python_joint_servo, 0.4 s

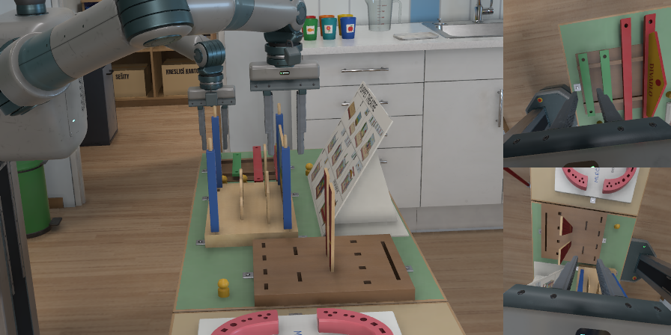R joints 119 43 -115 107 -70 80 -31, 574 -239 234, 0 1 -100, -100 1 0, 45. L joints 91 79 -105 132 81 -79 -37, 408 411 55, 0 0 -100, 100 0 0, 46. Torso joints 656. Base. Camera 501 -1658 660, 0 95 -31, 100 -2 -4
right.servo_j([2.083, 0.748, -2.004, 1.869, -1.227, 1.395, -0.547])
right.gripper.move(0.045)
left.servo_j([1.590, 1.385, -1.832, 2.297, 1.406, -1.387, -0.647])
left.gripper.move(0.046)
torso.move(0.656)
base.move(0.000, 0.000, 0.000)

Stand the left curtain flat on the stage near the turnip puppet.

right.servo_j([1.988, 0.761, -2.037, 1.610, -1.274, 1.389, -0.804])
right.gripper.move(0.051)
left.servo_j([1.592, 1.385, -1.831, 2.297, 1.408, -1.390, -0.647])
torso.move(0.655)
